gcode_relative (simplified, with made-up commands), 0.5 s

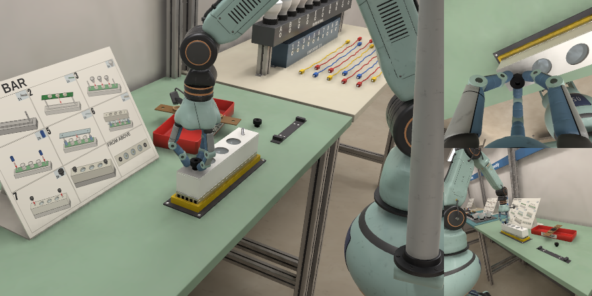R 382 148 101, 1 -1 -100, -81 -58 0, 20, tips 0 -18 145, 15 8 146, -16 9 146. Base. Camera -145 1024 647, 42 -79 -45, -87 -49 5

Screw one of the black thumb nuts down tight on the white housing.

G91 G1 X-0.2 Y0.5 Z-0.5 A0.0 B0.0 C30.1 S26.1
M100 (thumb) 0.0 -4.9 1.2
M100 (index) 6.0 3.0 1.7
M100 (middle) -6.7 3.8 1.7
